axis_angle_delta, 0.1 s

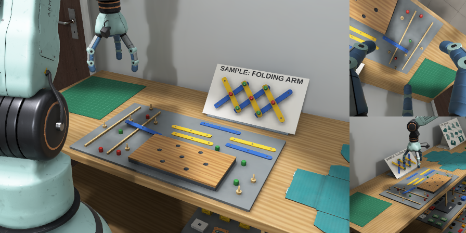R 430 165 272, 0 0 -100, 3 100 0, 121, tips 0 -69 147, 59 34 147, -59 34 147. Base. Camera -335 -472 618, 76 44 -47, 49 -87 -1

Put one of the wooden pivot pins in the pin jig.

position: -0.3 -0.3 -1.2; rotation: 0.00 0.00 -1.00 2.2; gripper: 10.3; thumb: 0.0 0.6 0.0; index: -1.0 -0.6 0.0; middle: 1.0 -0.6 0.0
base: 0.0 0.0 0.0
